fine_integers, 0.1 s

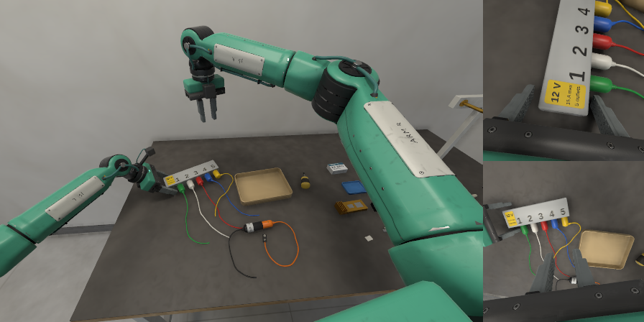R 721 -68 286, -1 0 -100, 25 -97 0, 28. L 717 115 16, 18 -62 -76, -96 -27 0, 84. Camera 139 -21 586, 73 -20 -65, -26 -96 0
72115,-6770,28612,31131,4022,-135,2751,71697,11516,1624,20825,-15732,7660,8400

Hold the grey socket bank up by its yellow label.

72109,-6776,28624,31130,4019,-137,2751,71752,11502,1588,20832,-15729,7674,8400
